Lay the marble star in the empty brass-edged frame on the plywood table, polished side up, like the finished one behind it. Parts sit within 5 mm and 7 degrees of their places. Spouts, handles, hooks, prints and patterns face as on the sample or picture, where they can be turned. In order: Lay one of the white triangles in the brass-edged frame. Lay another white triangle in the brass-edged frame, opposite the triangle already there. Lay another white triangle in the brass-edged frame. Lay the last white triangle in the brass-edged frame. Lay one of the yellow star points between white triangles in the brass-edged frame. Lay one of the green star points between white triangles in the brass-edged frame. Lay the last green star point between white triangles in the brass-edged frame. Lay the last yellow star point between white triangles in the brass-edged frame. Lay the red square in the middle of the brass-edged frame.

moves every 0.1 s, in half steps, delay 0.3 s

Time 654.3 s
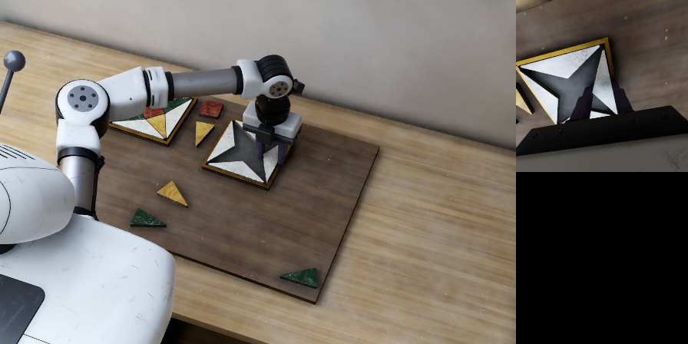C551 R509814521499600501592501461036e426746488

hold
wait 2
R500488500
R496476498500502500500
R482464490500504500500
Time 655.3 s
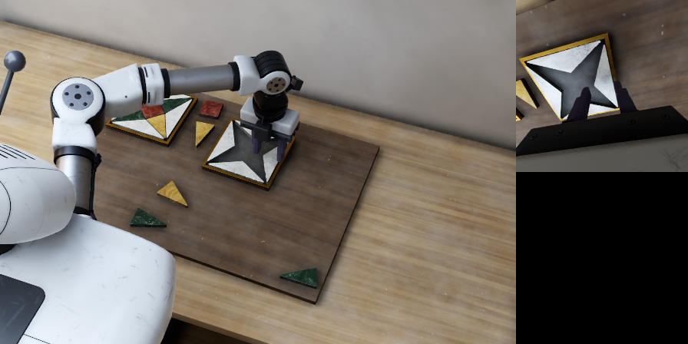C551 R506809520499600501591501459043e424744488

R385500441498524500500
R381506439498526500500
R383512439500526500500
R399516446500522500500
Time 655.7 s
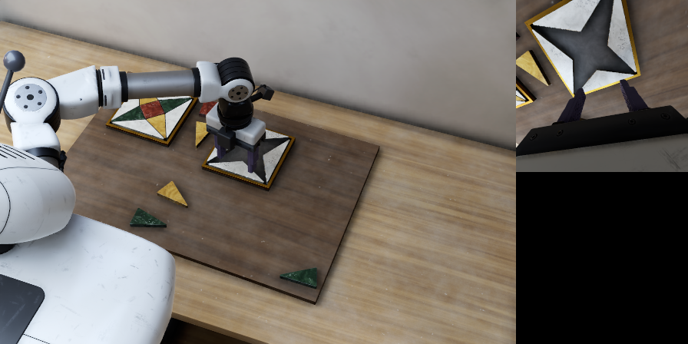C551 R488807511500600501584501447071e406740483

R419518458500518502500
R445516471498512502500
R468510485498506500500
R486504494498502500500
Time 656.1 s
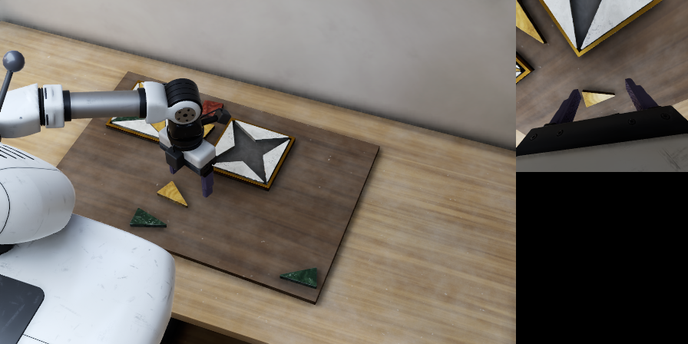C551 R466809499500600501575501433082e383739472

R496502498
hold
hold
hold
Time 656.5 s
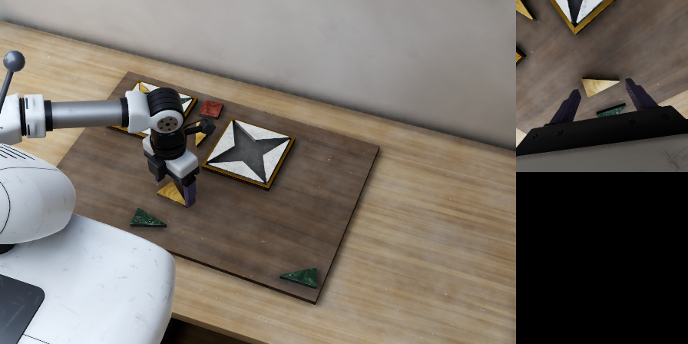C551 R459811496499600501572501430082e375740467

R500508500
R500516502
R500522502
R500520500500500500482
R500514498
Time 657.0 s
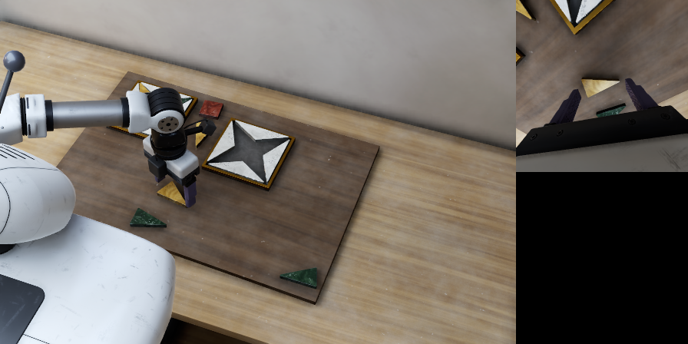C551 R460812496499600500572501430082e376740467

R500506500
hold
hold
hold
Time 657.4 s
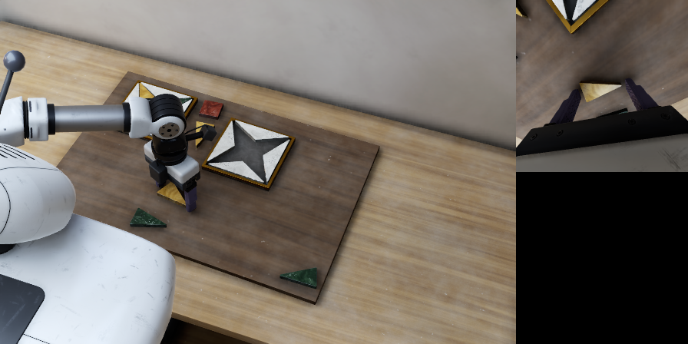C551 R460816496499600500572501430078e376742468

R500500500500500500492
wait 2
R500488500
R502476502
R516464506500504500500
R534464513500510500500
R559472523500516500500
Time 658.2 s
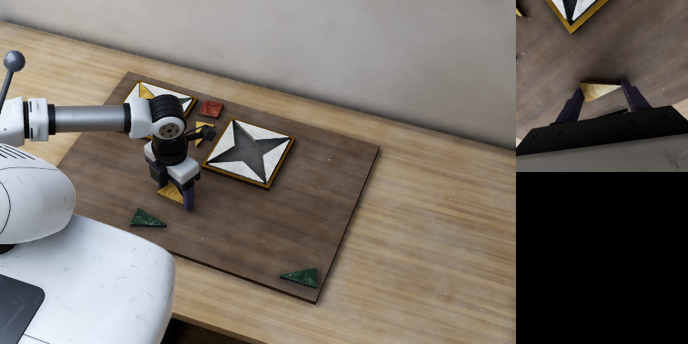C551 R460815497499600500572501430069e376741468

R579482532500522500500
R593492538500526500500
R599498540500528500500
R601502540500528500500
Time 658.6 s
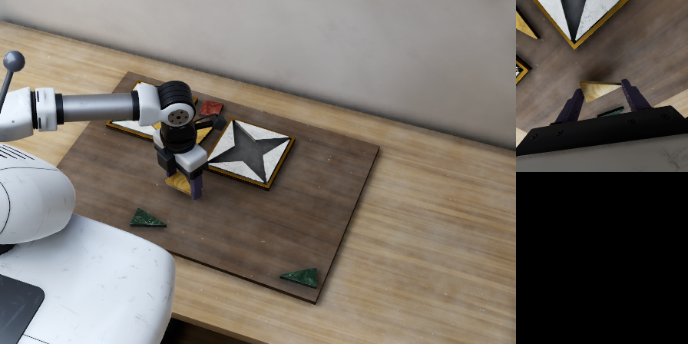C551 R466808499499600500567501426069e381739471

R599502540502528500500
R587508536502526498500
R571512528502520498500
R546512519500512500500
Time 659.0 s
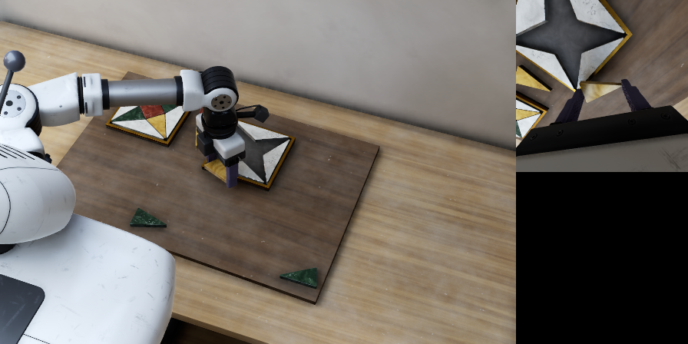C551 R486807507499600499552500415069e400741482

R526508511500508500500
R510506506
hold
hold
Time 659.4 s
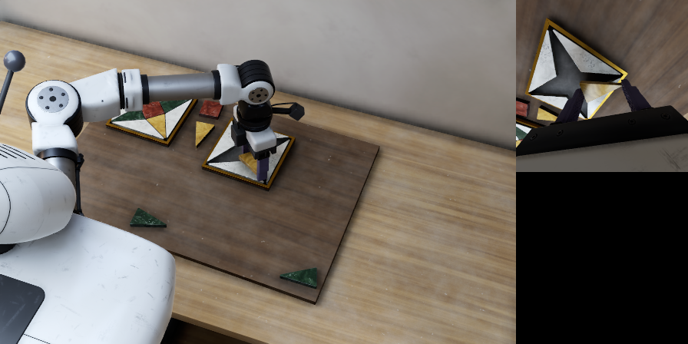C551 R501809513499600500539500408069e415745487

hold
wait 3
R500504500502500500500
R500508500
R502510496
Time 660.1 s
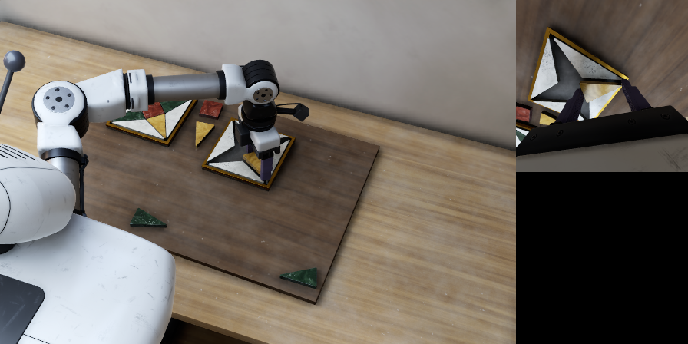C551 R502810513499600500537500407069e416746487

R502510494
R502510494
R502510496
R502508498
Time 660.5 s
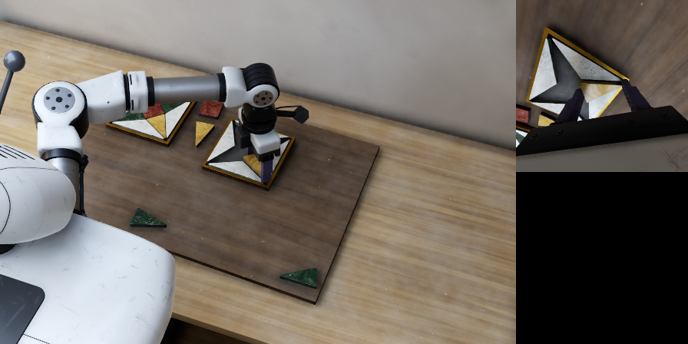C551 R502812513499600501538501407069e416746487

R500508500500500500510
R500506500500500500507
R500504500
R500502500
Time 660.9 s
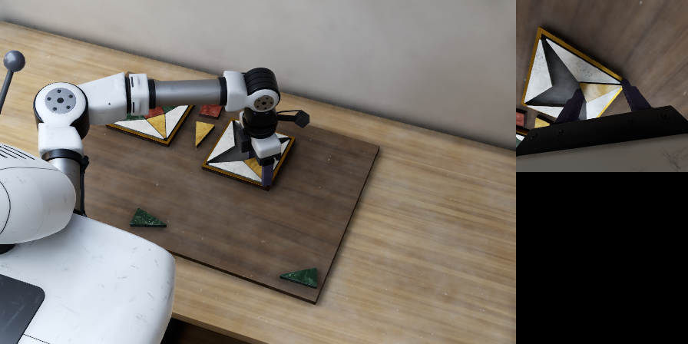C551 R502814512499600501537501407069e417747488

hold
hold
hold
hold
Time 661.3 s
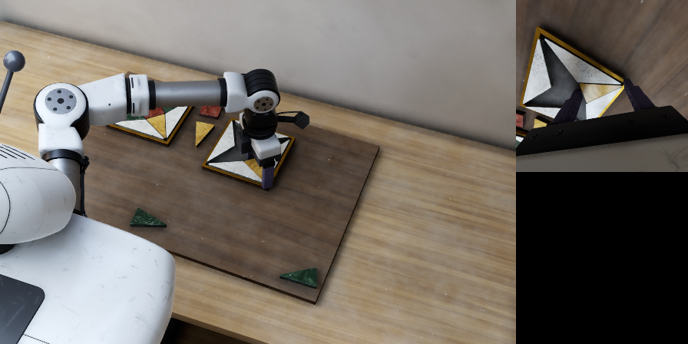C551 R502814512499600501537501407076e416747488

R500490500
R500478498500498500500
R506466482500490500500
R513464458500480500506
R520476427500464500500e508478496
R526492405500452500500
R531500389500444500500
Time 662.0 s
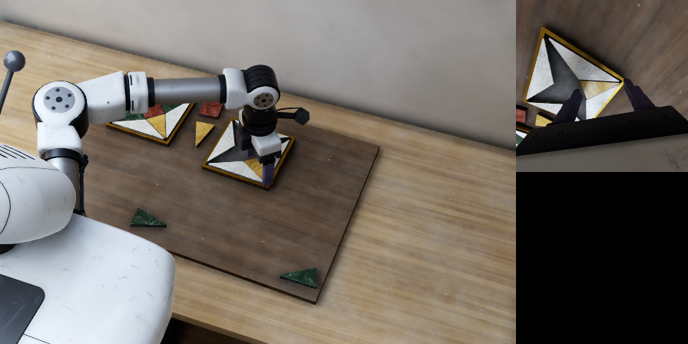C551 R503810511499600501540501408076e416745487

R535502381500440500500
R537500377500436500500e542482499
R535502375498436500500e546504505
R535508377498436500500e556500503
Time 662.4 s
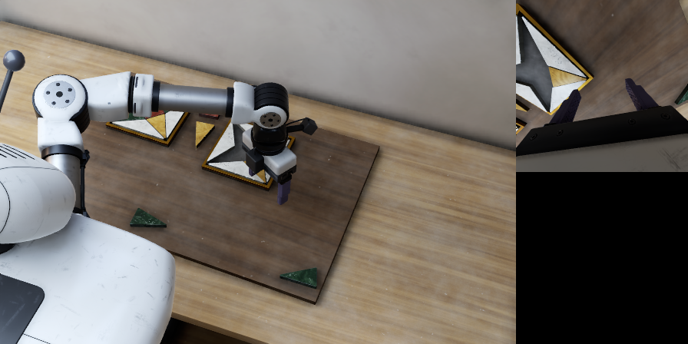C551 R508808494499600501566501425082e419740486

R533514381498436500500e564494498
R530518395500444500500e562512503
R524518415500456500500e554524505
R517514444498470500500e538518503
